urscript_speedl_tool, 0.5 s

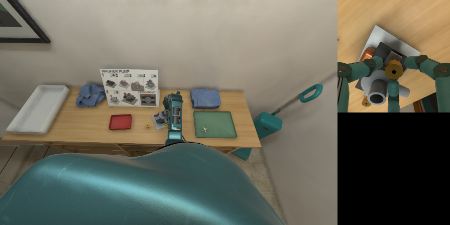R 9 782 460, 0 100 0, 38 0 -93, 39, tips 0 -28 152, 24 14 153, -24 14 152. Base. Camera 885, 0 87 50, 100 0 0

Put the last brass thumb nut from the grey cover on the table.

speedl(in_tool([0.003, -0.002, 0.003, 0.00, 0.00, -0.07]), a=5)
rq_move(216)
set_thumb([0.000, 0.022, 0.000])
set_index([-0.019, -0.012, 0.000])
set_middle([0.016, -0.011, 0.002])
set_base([0.000, 0.000, 0.000])
